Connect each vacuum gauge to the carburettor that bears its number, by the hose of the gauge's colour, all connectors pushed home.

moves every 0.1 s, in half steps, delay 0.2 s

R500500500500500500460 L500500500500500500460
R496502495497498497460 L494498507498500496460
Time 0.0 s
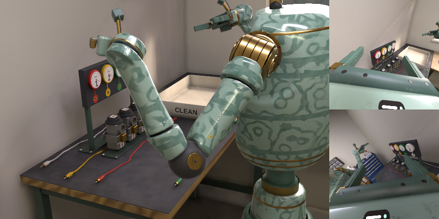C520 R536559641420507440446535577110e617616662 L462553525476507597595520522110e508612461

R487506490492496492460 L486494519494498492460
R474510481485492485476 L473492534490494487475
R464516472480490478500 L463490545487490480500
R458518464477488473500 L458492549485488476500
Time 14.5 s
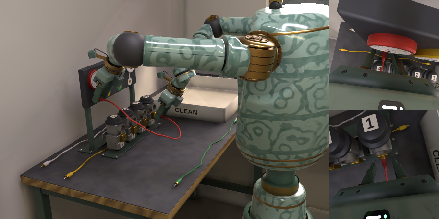C520 R491644617456586524548500588045e549563658 L438612579456587523546500589047e476551496

R525450493500520500500e499484498 L547470462500480500500e507466475
R529446496500530500500e493458488 L556478449500470500500
R530446500500536500500 L564488442500464500500
R531448502500538500500 L565498439502460499500
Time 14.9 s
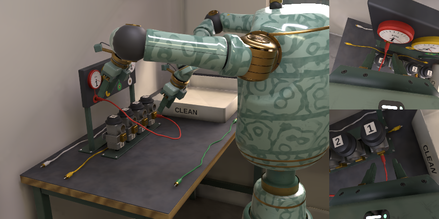C520 R496633616459586530559500581045e549556658 L447605572453587517534500594047e478544491

R535450500500540500500 L565506439502460499500
R541452499500540500500 L566514441499458498500
R545460498500540500500 L566518441499460498500
R553470496500538500500 L566522441499460498500
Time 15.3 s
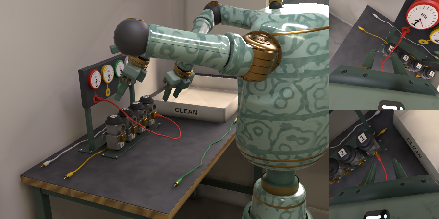C520 R503623616469586540579500561045e548548655 L461606559450587504507499600047e479541487

R559478494502538499500 L566528441500460500500
R562488492502540499500 L565532443500460500500
R562498492499540498500 L563534444499460498500
R564506492499540498500 L563538444499458498500
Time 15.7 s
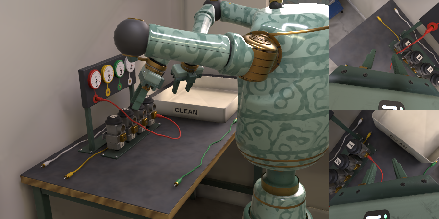C520 R515618615481586548593501537045e547544653 L474611547451587490479499598047e479542487

R563510490500538500500 L562542447499460498500
R562512488500538500500 L560548448501460497500
R562514488499540498500 L557552451501460497500e493534514
R561518491499540498500 L555556452499460498500e493530518
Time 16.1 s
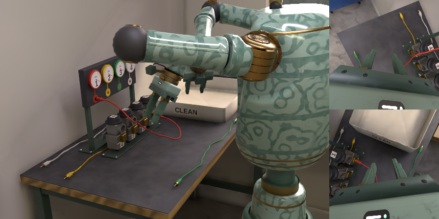C520 R526619614493586551599501513045e546547652 L486618537456587478455500589047e478546488

R561520491500540500500 L552558455500460500500e494542516
R561522491500540500500 L550562459502460499500e497558508
R558524488499538498500 L547564462502460499500
R556526489501538497500 L543566464501460497500
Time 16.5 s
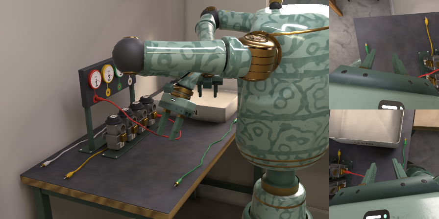C520 R539623612508586550599501484045e545554653 L497630527464587466431500572047e476554492

R552526490502536499500 L540564467501464497500
R546526491500526500500 L533554475502474499500
R536522493500514500500 L525538482500486500500
R521512497500506500500 L514520492500494500500
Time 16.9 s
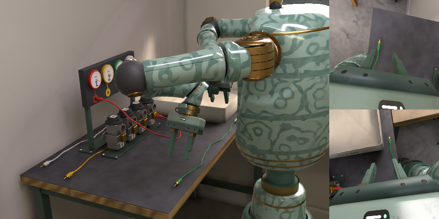C520 R551628609521586547591500458045e546564654 L506644520476587458414500551047e476568490

R508504499 L505508496
R502500499
R502500499499500498500
hold
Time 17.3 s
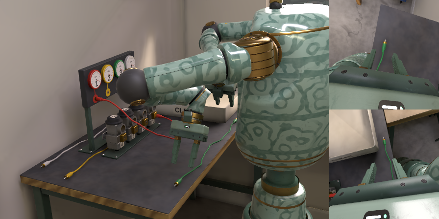C520 R554630609523586546589500455045e547569654 L508648518477587457412500547047e477573490

hold
hold
L496516491
L491532480500500500482
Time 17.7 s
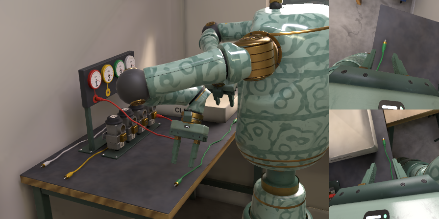C520 R554631609524586546589500455045e547569654 L508648518477587457412500547047e477573490

L486540473500502500500
L486542473
L489536481
L492526486
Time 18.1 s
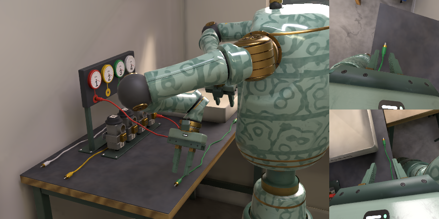C520 R554630609524586546589500455045e547569654 L506655513477587457412500548029e479576484

L497514493
hold
hold
hold
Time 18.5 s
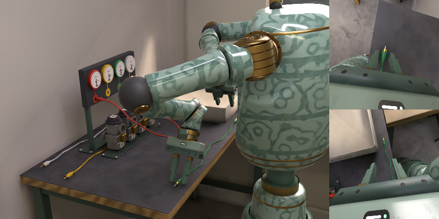C520 R554630609524586546589500455045e547569654 L505659512477587457412500548029e479577483

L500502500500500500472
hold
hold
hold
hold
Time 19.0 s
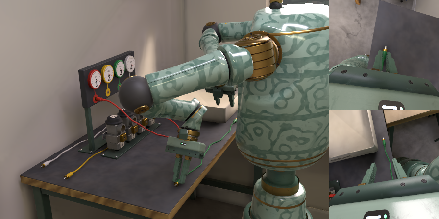C520 R554630609524586546589500455045e547569654 L505659511477587457412501548012e479577483

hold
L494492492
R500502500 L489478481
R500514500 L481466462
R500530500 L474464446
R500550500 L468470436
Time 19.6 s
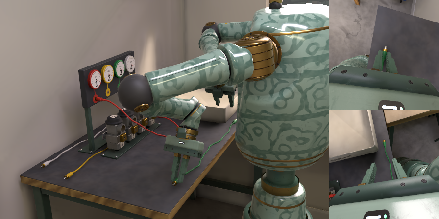C520 R554631609524586546589500455045e547569654 L503656509477588458412500548012e479575481

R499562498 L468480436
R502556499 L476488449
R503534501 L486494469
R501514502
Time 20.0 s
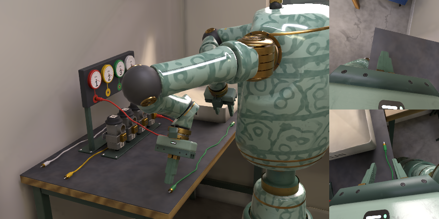C520 R554642609524585546589499455045e547575654 L497651496477588458412500548000e484565464

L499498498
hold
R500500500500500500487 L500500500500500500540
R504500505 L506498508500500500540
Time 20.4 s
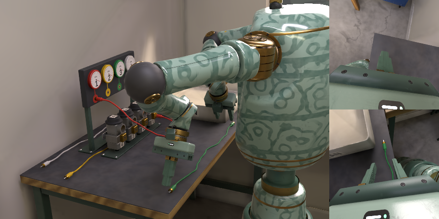C520 R554645609524586546589500455045e548578653 L496650494477587457412500548000e486563460

R512500512 L514494522500500500531
R520500522 L524488544500498500500
R524502531500502500500 L531484561
R524502531 L530486559500498500500
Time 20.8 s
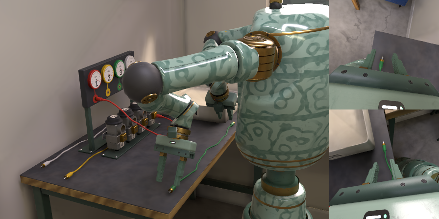C520 R556645610524586546589500454032e549578654 L497650497477588457412500548046e484563463

R519502522 L523490542
R512500512501500502500 L513494525
L506498508
R503500501
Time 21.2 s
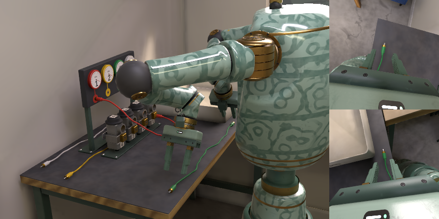C520 R560646616524586546589500454032e554578660 L503647508477587457412500547046e479566478

hold
hold
R501502502 L500502500
R506516508 L498516495
R510532518500502500495 L494532485500500500482
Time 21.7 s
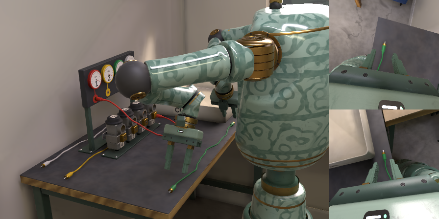C520 R560646616524586546589500454032e554578660 L503647508478587457412500547046e479566478

R515544524 L491542480e505516487
R516546526 L490544478
R511540521 L492538482
R508528514 L494526487
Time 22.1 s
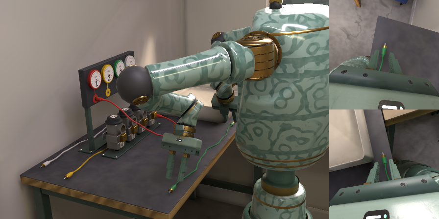C520 R563653620524586545588500453027e557581663 L501654505478587457412500547028e479568477

R505514507 L497512493
L499504498
L500502500
R501502502500500500473 L500502500500500500472
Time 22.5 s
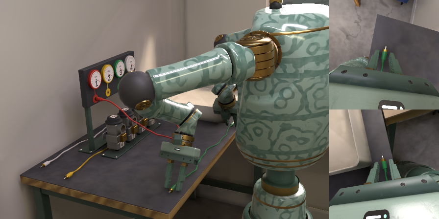C520 R564658623524586545588500453027e561583664 L500659502478587457411500546028e480571474

hold
hold
hold
hold
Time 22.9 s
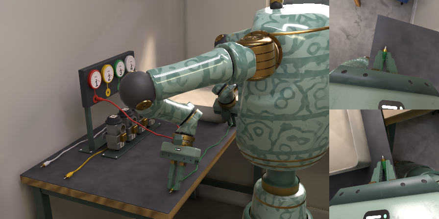C520 R564658623524586545588500453011e561584665 L501659502478587457411501546012e480571474

hold
R494482496500496500500 L491486508501504502500
R489458490500490500500 L482468519501510502500
R480432480500480500500 L477454527500520500500
R473416477502470499500 L475448533498530501500
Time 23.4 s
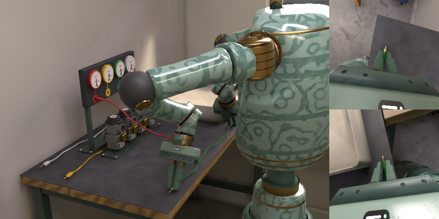C520 R563655622523586545589500455011e559581664 L499657504477587458412500548011e480569475

R458414479502464499500 L474448540498536501500
R443416484502462499500 L472450547500538500500
R428424490500460500500 L475454552500538500500
R421434495500460500500 L476458554498536501500e493458534
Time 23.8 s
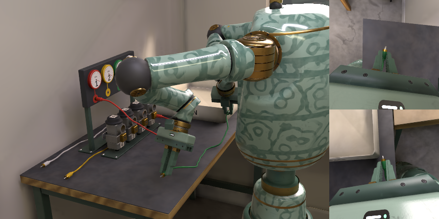C520 R556639618513586550597500476011e550566659 L494647511468587464425500566011e478560479

R412440499500460500500 L478460560498538501500e494456542
R409446502500462500500 L481462561500538500500
R408448503501462502500 L482464563500538500500
R409448502501462502500 L482468563500536500500
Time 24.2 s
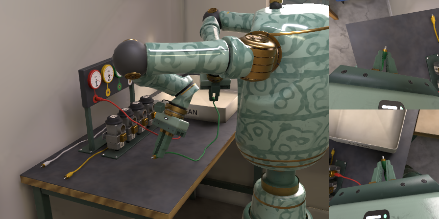C520 R542627617500586552600499500011e548554656 L489639521460587472443500582011e477553485

R409448501501462502500 L485470565500536500500
R407448501501460502500 L489474570500538500500
R407452501501460502500 L496480571500538500500
R406456500501462502500 L502486574500538500500
